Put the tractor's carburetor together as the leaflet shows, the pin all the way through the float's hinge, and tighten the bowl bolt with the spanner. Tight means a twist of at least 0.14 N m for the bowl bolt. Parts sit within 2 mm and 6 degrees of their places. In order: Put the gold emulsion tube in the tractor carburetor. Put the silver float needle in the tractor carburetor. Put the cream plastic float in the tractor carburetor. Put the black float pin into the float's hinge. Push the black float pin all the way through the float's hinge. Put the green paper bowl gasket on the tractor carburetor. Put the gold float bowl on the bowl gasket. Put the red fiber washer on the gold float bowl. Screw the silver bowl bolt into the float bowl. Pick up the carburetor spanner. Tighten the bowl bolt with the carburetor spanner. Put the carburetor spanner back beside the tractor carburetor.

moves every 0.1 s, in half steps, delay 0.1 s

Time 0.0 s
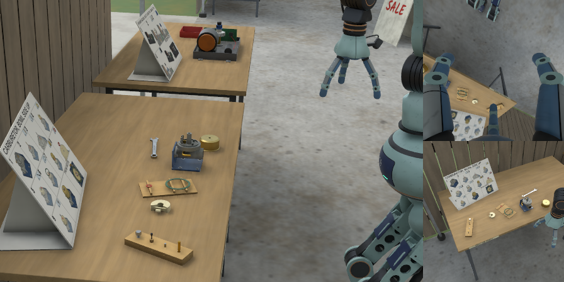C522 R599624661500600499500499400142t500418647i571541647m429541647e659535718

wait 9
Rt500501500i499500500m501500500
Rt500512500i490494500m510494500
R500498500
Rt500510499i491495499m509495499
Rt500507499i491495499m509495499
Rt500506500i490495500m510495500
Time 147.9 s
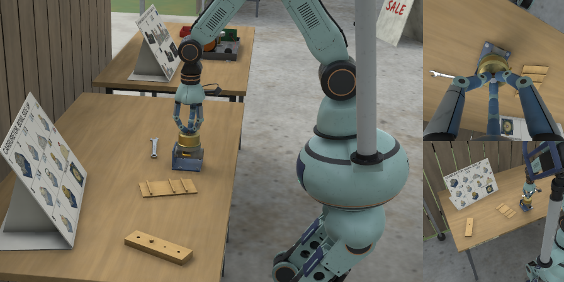C522 R491677712500600500469500405009t500487647i511505646m490506646e550550707

R500502500500604500500
R500502500500602500500
R500502500500602500500
R500502500501604501500
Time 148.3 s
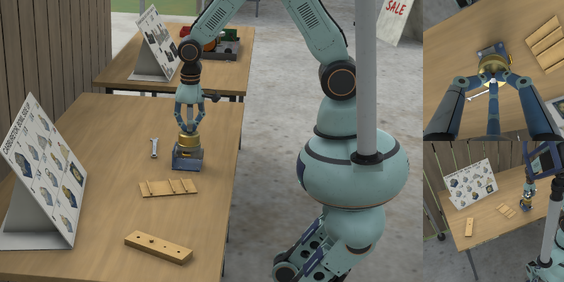C522 R491677712500600500411500454009t500487647i511505646m490506646e550550707

R501502499501602501500
R501502499500602500500i491496496m507494496
R500502500500604500500
R500502500500602500500
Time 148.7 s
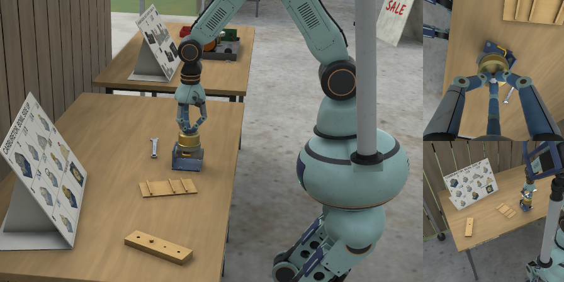C522 R491677712500600500405500531009t500488646i511505646m490507647e550550707

R501502499501602501500
R500502500501602501500
R500502500500604500500
R500502500500604500500
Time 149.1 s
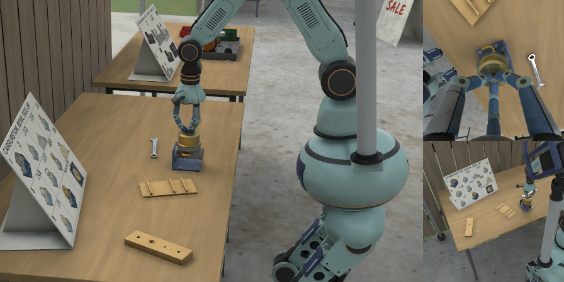C522 R491677712500600500453500588009t500488646i511505647m490507647e550550707

R501502499501602501500
R501502499501602501500
R500502500500604500500i490497495m507493495
R500502500500572500500
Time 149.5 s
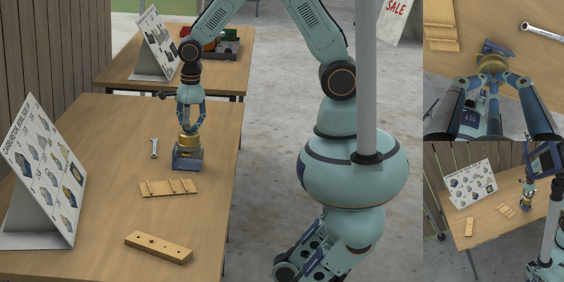C522 R491677712500600500530500595009t500488646i511505647m490507647e550550707

R500502500500532500500
hold
hold
hold
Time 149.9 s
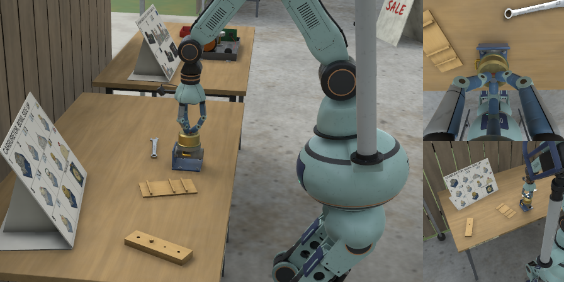C522 R491677712500600500559500580009t500488646i511506647m490506646e550550707

Rt500504499i494498498m504496498
Rt500501500i499500500m501500500
Rt500498500i502501500m498501500
Rt500496500i504502500m496502500
Rt500494500i505503500m495502500
Rt500494500i505503500m495503500
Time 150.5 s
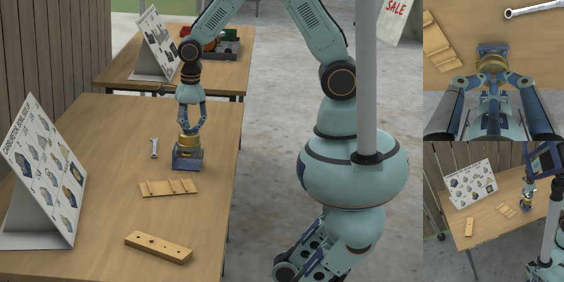C522 R491677712500600500559500580013t500486646i513507646m487508646e550550707

Rt500494500i505503500m495502500
Rt500495500i504503500m496502500
R500502500500480500500
R500502500500440500500t500501500i498499499m502499499
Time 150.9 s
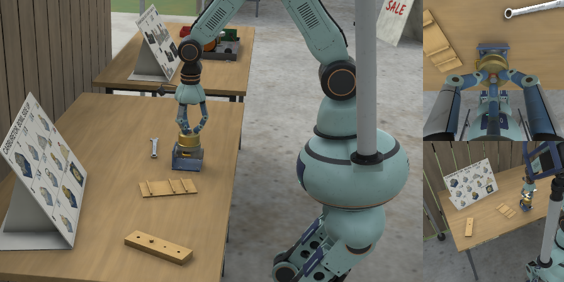C522 R491677712500600500557500582025t500480646i517510646m483510646e550550707

R500500500500412500500t500509498i489494496m511494496
R500500500500400500500t500516494i480488490m520489490
R500500500500398500500t500518490i477487485m522487485
R499500499499400499500t500494502i506503503m494504503
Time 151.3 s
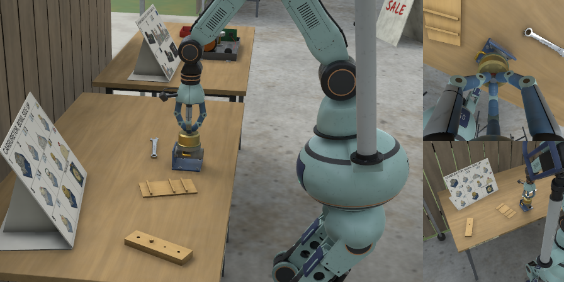C522 R492677712500600500495500600010t500487644i511507644m489506644e550550707

R500500497499400499500t500493503i508504504m493505504
R501500499500402500500t500492504i508504504m492505504
R500500500500400500500t500497502m496502502
R500502500500400500500i503501501m498502501
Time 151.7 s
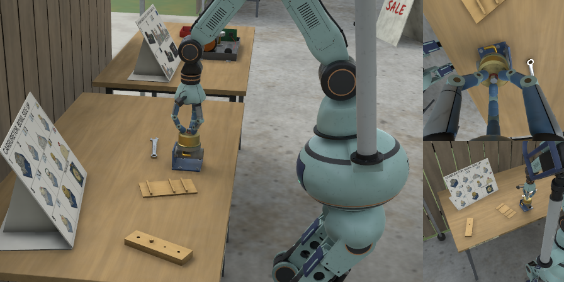C522 R492676712500600500428500569023t500481647i516510647m483510647e550550707

R500504500500400500500
R500504500500398497500m500501500
R500504500500400497500i501499500
R500504500500402500500t500500499
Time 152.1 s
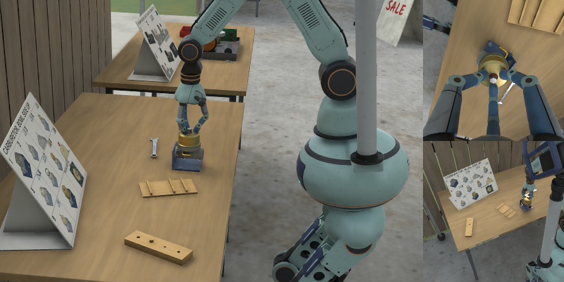C522 R491676712500600500400500500024t500480647i517511647m482510647e550550707

R500502500500402500500m500501500
R500502500500400500500i501499500m501501500
R500502500500400500500t500501500
R501502501501402499500
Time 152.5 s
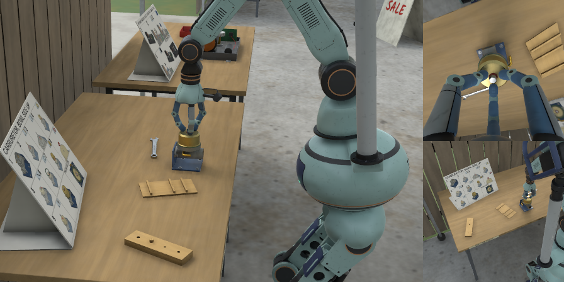C522 R491677712500600500428500431023t500481646i517510647m483510647e550550707

R500502500500400497500i500499500
R500502500499400499500
R500502500500400500500
R500502500500400500500
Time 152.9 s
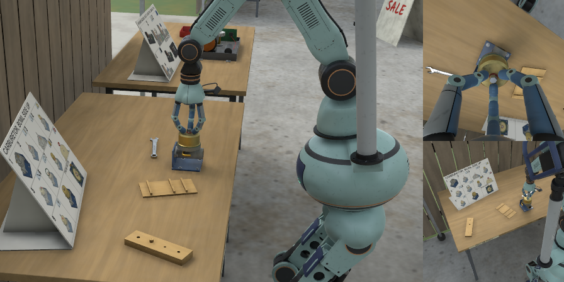C522 R491677712500600500495500400022t500481647i517509647m484510646e550550707

R500502500500420500500m500501500
R500502500500458500500
Ri500501500
Ri500501501m500500501
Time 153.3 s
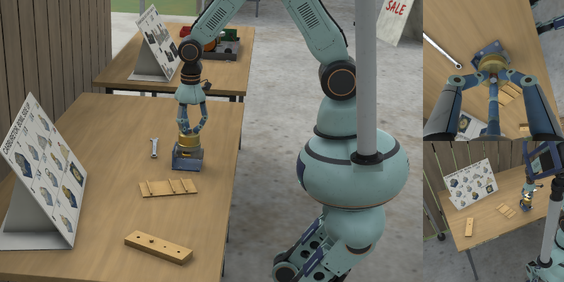C522 R491677712500600500541500409021t500482646i517509646m484510646e550550707

hold
Rt500505500i496498500m504497500
Ri495498500m504497500
Rt500505500i495498500m505497500
Rt500499500i495498500m504497500
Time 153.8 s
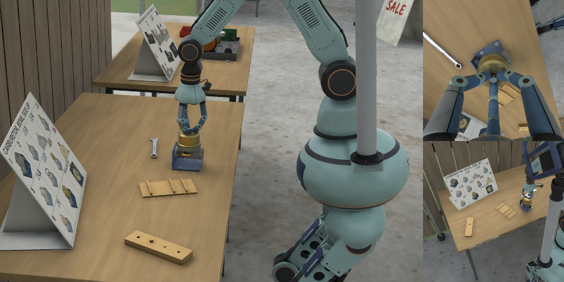C522 R491677712500600500541500409014t500485647i513507647m487508647e550550707

Rt500501500i499499500m501499500
Rt500505498i495497497m505497497
Rt500509496i491495495m508496495
hold
R500502500500520500500t500507497
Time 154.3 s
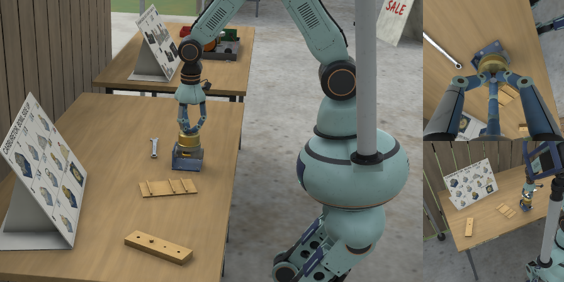C522 R491677712500600500541500409011t500486646i511507647m489507646e550550707

R500502500500562500500m508495496
R500502500500592500500
R500502500500604500500
R500502500500604500500
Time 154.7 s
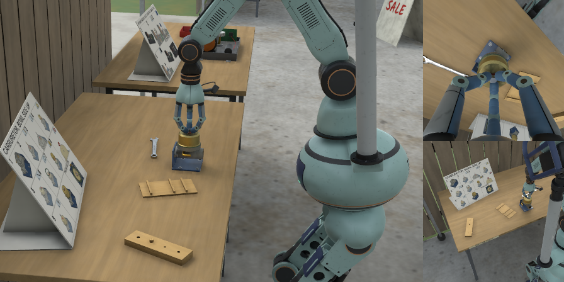C522 R491677712500600500492500400009t500487646i511505646m490507646e550550707

R500502500500602500500i492499496m506493496
R500500500500604500500
R500500500500604500500
R500502500501604501500
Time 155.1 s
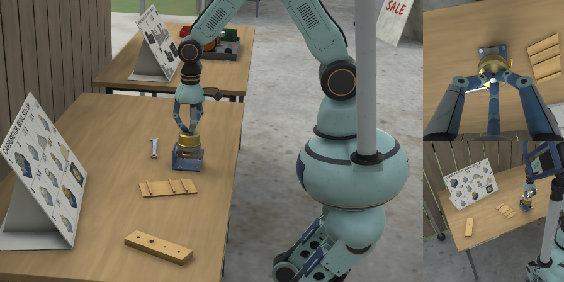C522 R491677712500600500424500435009t500487646i511505646m490507646e550550707

R500502500501600501500
R501500499500600500500
R501500499500604500500
R500500500500604500500m505492496
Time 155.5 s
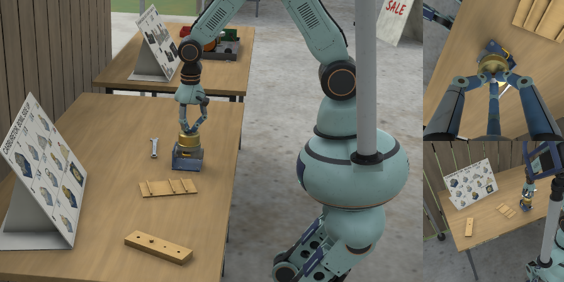C522 R491677712500600500400500507009t500488646i511506646m490507646e550550707

R500500500500604500500
R500500500501602501500
R501500499501600501500
R501500499500604503500
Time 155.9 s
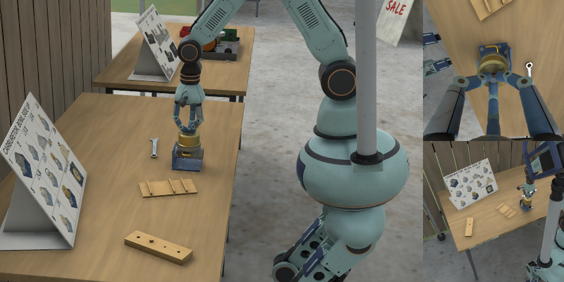C522 R491677712501600501435500576009t500488646i511506646m489506646e550550707

R500500500499602501500
R500500500500604500500m507495496
R500500500500602500500
R500500500501602501500
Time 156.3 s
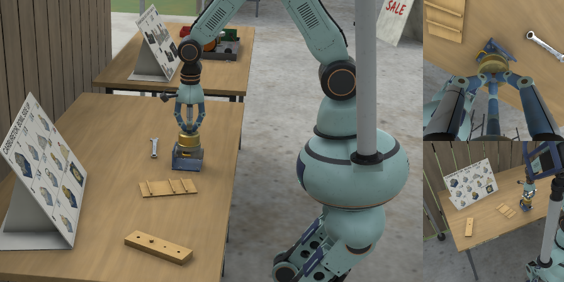C522 R491677712501600500506500600009t500488646i511506646m489506646e550550707

R500500500501604501500
R500500500500582500500
R500500500500544500500
hold
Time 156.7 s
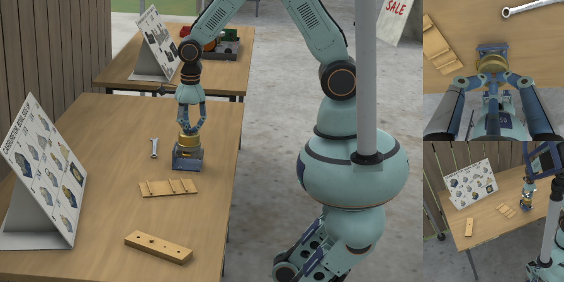C522 R491677712500600500567500575009t500488646i511506646m489506646e550550707

hold
Rt500504498i493498497m506496497
Rt500501499i497499499m502498499
Rt500499500i501500500m499500500
Rt500497500i503502500m497502500
Rt500496500i504502500m496502500
Ri503502500
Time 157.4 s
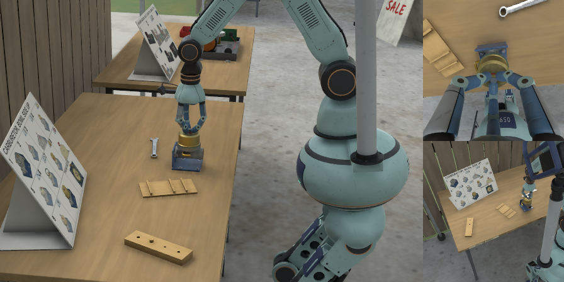C522 R491677712500600500568500573012t500486646i513507646m488507646e550550707

hold
Rt500498500m499501500
R500502500500496500500t500499500m499501500
R500502500500462500500
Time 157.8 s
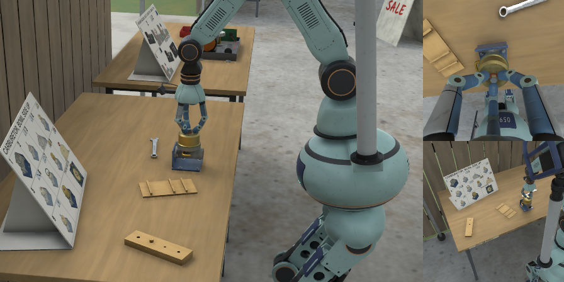C522 R491677712500600500568500574019t500483646i515509646m485508646e550550707

R500500500500422500500
R500500500500402500500
R500502500500400500500
R500500500499400499500
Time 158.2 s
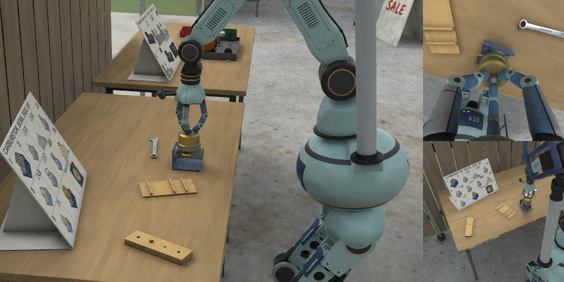C522 R491677712500600500516500599020t500482646i515509646m485509646e550550707

R500500500499400499500
R500502500500400500500
R500500500500402500500
R500500500501400499500t500499501i501500501
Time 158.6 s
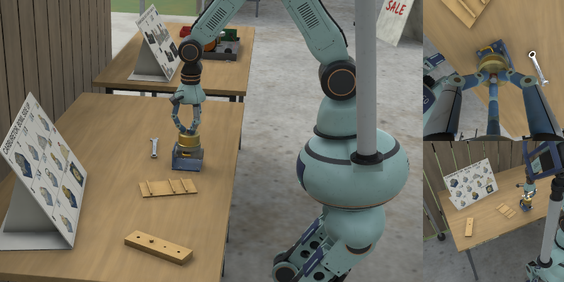C522 R492677712500600500444500583020t500482646i515509646m485509646e550550707

R500502500500400500500
R500502500499400499500
R500502500500398497500
R500502500501400499500t500499500i502500500
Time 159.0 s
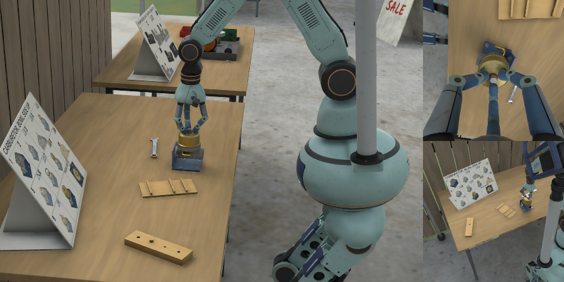C522 R491677712500600500402500521020t500482647i515509646m485509646e550550707

R500502500500400500500
R500502500499400499500t500499500
R500502500499400499500
R500502500500400500500
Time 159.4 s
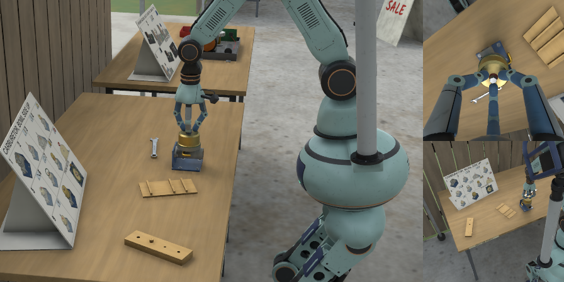C522 R491677712500600500415500448021t500482646i516509646m485509646e550550707

R500502500500400500500i501500501
R500502500500400500500m499501501
R500502500500400500500
R500502500500400500500i502500501
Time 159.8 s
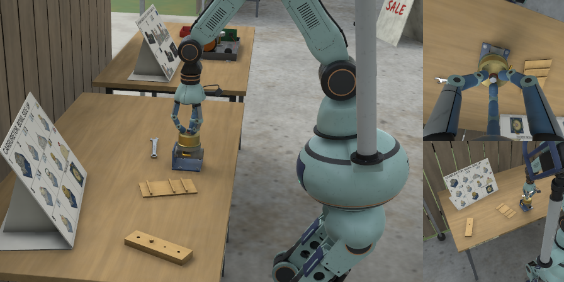C522 R491677712500600500474500404021t500481646i516509646m484509646e550550707

R500502500500402500500
R500502500501438499500
R500502500501478499500
hold
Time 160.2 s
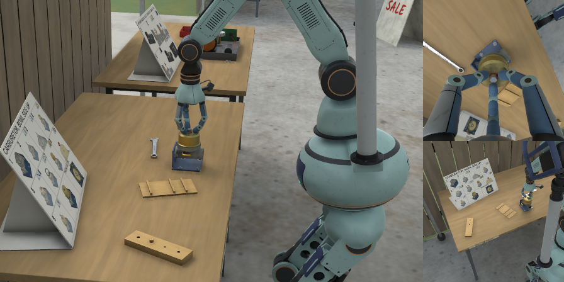C522 R491677712500600500530500405021t500481646i516509647m484509646e550550707

hold
Rt500504500i497497500m504499500
Rt500505500i496497500m504498500
Rt500505500i495497500m504498500
Rt500505500i495498500m504498500
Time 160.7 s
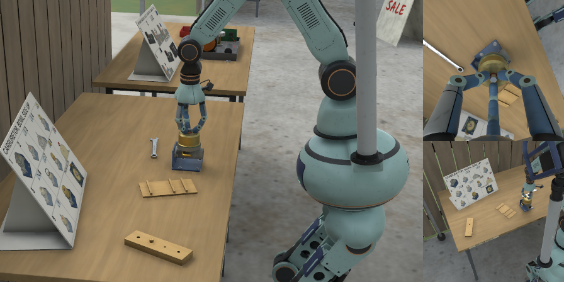C522 R491677712500600500530500405016t500484646i514508647m486508647e550550707

Rt500501500i495498500m505498500
Rt500499500i499500500m505498500
Rt500503499i497498499m502499499
Rt500506498i494497497m505498497
R501504501500506500500m504498497
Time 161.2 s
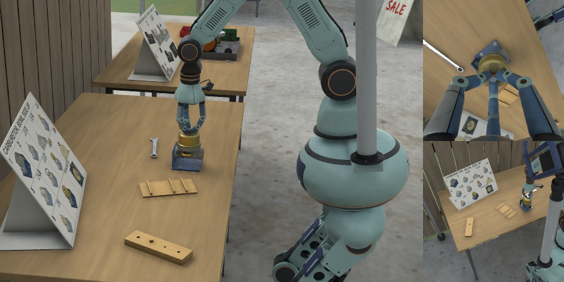C522 R491676712500600500530500405011t500486647i512506647m490506647e550550707

R500502500500540500500i494497497
R500502500500580500500m505497497
R500502500501600501500
R500502500501604501500
